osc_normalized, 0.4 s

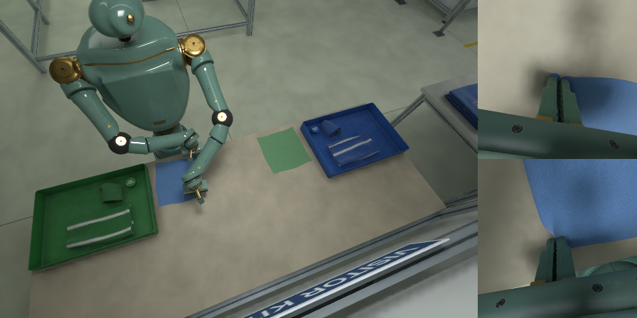R 292 113 13, -1 -4 -100, -8 -100 4, 2. L 503 79 13, 0 0 -100, -12 -99 0, 4. Base. Camera 887 121 1094, -42 19 -89, 33 94 4

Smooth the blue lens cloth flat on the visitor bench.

[0.004, 0.012, 0.022, 0.009, -0.005, 0.000, 0.95, 0.007, 0.015, 0.019, 0.001, -0.002, 0.002, 0.95, 0.000, 0.000, 0.000]
